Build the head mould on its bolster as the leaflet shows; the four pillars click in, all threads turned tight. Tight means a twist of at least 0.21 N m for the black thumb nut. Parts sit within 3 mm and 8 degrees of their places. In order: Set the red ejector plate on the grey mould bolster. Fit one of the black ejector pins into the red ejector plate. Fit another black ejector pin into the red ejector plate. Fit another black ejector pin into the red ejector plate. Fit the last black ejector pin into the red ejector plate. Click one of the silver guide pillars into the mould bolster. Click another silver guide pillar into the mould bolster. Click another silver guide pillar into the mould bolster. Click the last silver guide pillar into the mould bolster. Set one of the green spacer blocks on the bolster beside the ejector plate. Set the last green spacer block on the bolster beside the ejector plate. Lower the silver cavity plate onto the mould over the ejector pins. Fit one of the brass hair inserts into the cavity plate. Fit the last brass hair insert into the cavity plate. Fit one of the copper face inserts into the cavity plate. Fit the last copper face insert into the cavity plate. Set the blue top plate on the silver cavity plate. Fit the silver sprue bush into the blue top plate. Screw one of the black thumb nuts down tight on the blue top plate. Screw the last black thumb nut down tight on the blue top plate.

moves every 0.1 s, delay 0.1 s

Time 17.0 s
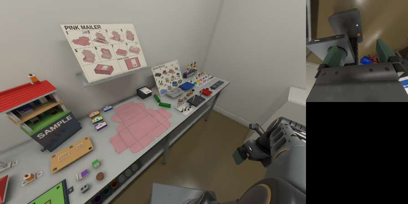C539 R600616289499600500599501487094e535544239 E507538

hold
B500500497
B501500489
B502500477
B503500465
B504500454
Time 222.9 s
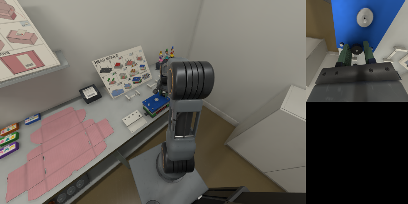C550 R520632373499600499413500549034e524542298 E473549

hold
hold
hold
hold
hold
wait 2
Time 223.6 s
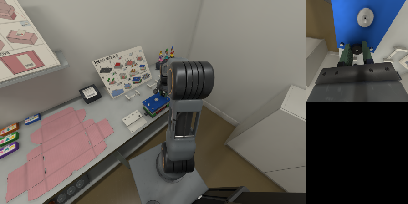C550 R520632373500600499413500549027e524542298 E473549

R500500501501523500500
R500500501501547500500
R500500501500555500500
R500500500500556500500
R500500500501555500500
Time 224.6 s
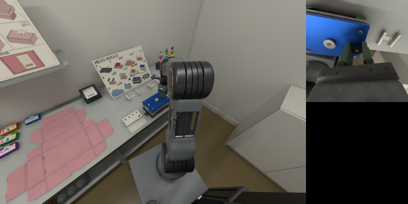C550 R520632373499600499560501580027e524543298 E473549

R500500499500556500500
R500500499500556500500
R499500499500555500500
R499500499500555500500
R499500499500556500500
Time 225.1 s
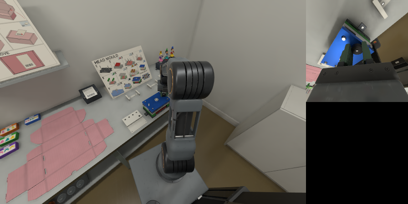C550 R521632373500600500599500489027e524543298 E473549

R499500499500556500500
R499500499500556500500
R498500499500556500500
R498500499500555501500
R498500499500556501500
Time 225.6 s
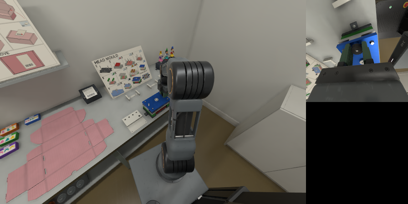C550 R521632373500600499540499409027e524543298 E473549

R498500499500556500500
R498500499501555500500
R498500500501555500500
R498500500501556500500
R498500500501556500500
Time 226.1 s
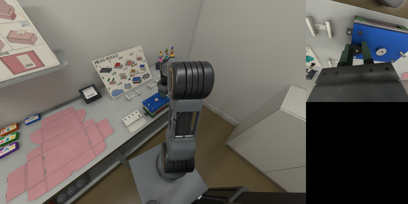C550 R521632373500600499441499419027e524543298 E473549

R498500500501552500510
R498500501501532500507
hold
R498500501501502500500
hold
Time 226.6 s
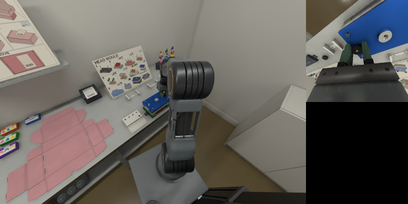C550 R521632373500600499406499467028e524543298 E473549

R500500500500499500500
R501500500500495500500
R500500500500477500500
R500500500500456500500
R500500500500446500500
